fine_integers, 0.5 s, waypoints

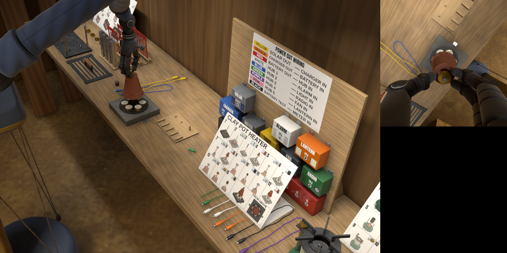R 732 -26 255, 0 0 -100, -86 -51 0, 34, tips 0 -29 177, 15 27 178, -15 27 178. Base. Camera -126 -1748 1439, 45 63 -63, 82 -57 1
73156,-2631,25481,27268,-15571,46,3415,0,-2934,17698,1517,2729,17801,-1517,2733,17798,0,0,0

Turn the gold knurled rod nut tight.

73118,-2569,25467,31399,-251,34,3414,0,-3018,17625,1517,2740,17795,-1517,2743,17792,4,11,3
